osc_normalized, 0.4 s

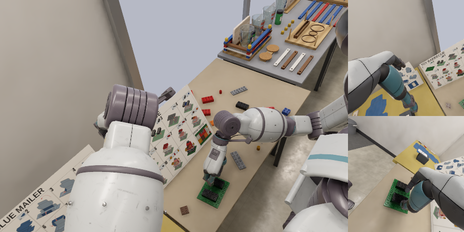R 412 75 60, -1 3 -100, -3 100 3, 16, tips 22 35 153, 22 87 155, 9 54 93. L 520 328 506, 0 0 -100, -100 0 0, 119, tips 22 14 152, 30 -130 154, 6 -130 154. Base. Camera 110 517 1052, 50 -46 -74, -76 -64 -12

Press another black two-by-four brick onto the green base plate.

[-0.008, -0.003, -0.009, 0.026, -0.004, 0.000, 0.84, 0.001, 0.031, 0.003, 0.000, 0.000, 0.000, 0.000, 0.000, 0.000, 0.000, 0.000, 0.000, 0.000, 0.000, 0.000, -1.00, 0.000, 0.000, 0.000, 0.000, 0.000, 0.000, 0.000, 0.000, 0.000, 0.000, 0.000, 0.000]
